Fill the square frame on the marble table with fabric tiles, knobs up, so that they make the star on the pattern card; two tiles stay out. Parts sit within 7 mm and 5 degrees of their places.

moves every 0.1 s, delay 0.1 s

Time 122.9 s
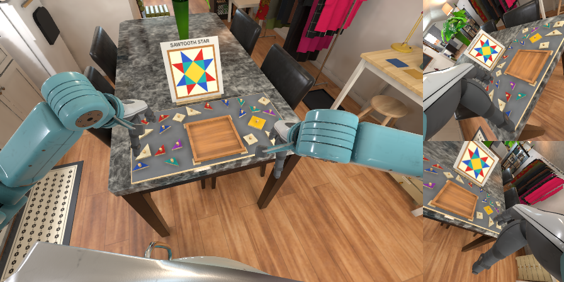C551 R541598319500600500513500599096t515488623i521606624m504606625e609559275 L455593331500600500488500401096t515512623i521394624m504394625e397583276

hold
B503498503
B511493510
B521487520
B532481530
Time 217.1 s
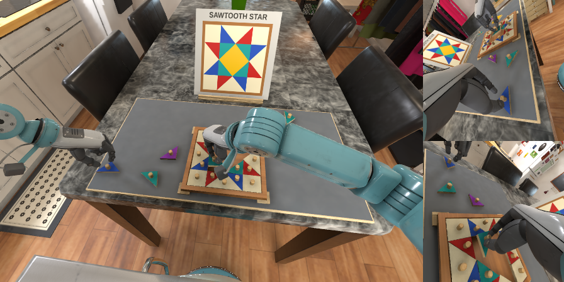C551 R502605321498600502442497582001t515534624i516557626m506544565e585575279 L424609320500600501411501454010t515471625i515435625m507457574e366537253

R501512501501507501500 L502509500499500500500
R500515500501506501500 L501510499
R500513500 L500508499
R498509498 L500507500
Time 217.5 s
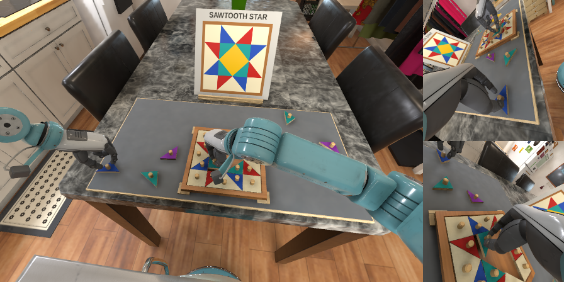C551 R502611321498600503448496586001t515534624i516557626m506544565e585579277 L425612319500600500411500454010t515471625i515435625m507457574e367538254

R497506497 L500505500
hold
R499501499
hold
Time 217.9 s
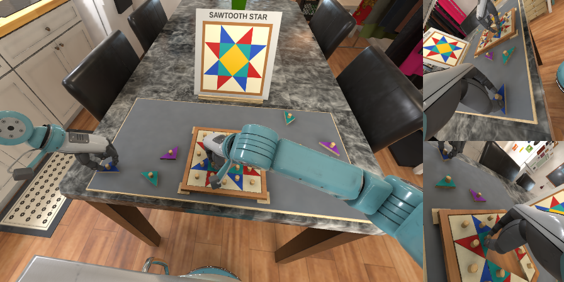C551 R501612320498600504448496586001t515534624i516556626m506544565e584580277 L425614319500600500411500454009t515471625i515435625m507457574e367539255

hold
Rt501504499i500496499 Lt500497500i500502500
Rt500501500i500499500 Lt500495500i500504500
Rt500499500i500501500 Lt500495500
Rt500499500i500501500 Lt500495500i501504500
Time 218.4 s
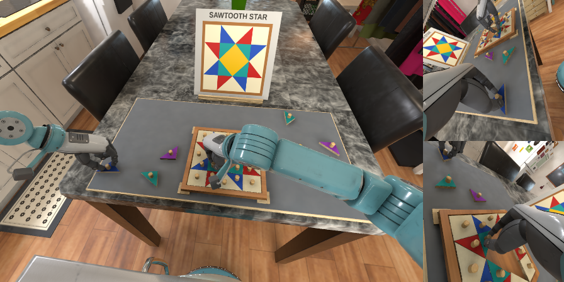C551 R501612320498600503448496586003t515533624i516557626m506544565e584580277 L425614319500600500411500454004t515467625i515438625m507457574e367539255

Rt500498500i500502500 Lt500495500i501504500
Rt500497500i500502500 Li501504500
Rt500495500i499506500m500500501 Lt500498499i500501499
Rt500497500m500501503 Lt500493497i500506498m500500499
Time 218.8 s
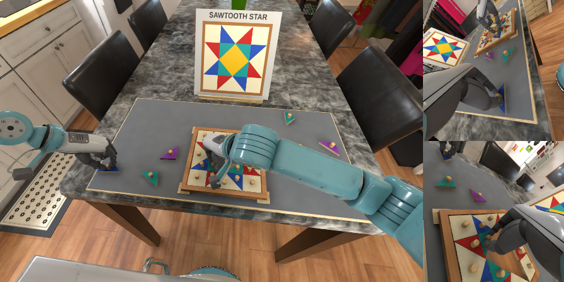C551 R501612320498600503448496586007t515530624i516560626m506544565e584580277 L425614319500600500411500454001t515464625i516440626m507457574e367539255

Rt500499500m500500504 Lt501488495i501510496m500500497
Rm500500504 Lt501487496i502512496
R500499500i500501499m500500504 L500499500m500500497
R500494500m500500502 L500491500t501489496m500500497
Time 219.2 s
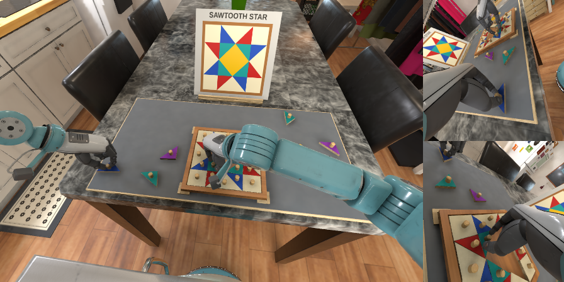C551 R501612320498600503448496586010t515529624i515564626m506544570e584580277 L425614319500600500411500454000t515463624i516441625m507457571e367539255

R501488500m500500502 L501482501m500500497
R504486502500501500500m500500502 L506478501500499500500m500500497
R509487506 L513481501500497500500
R516491513499503500500m500500502 L524487503500495500500m500500497
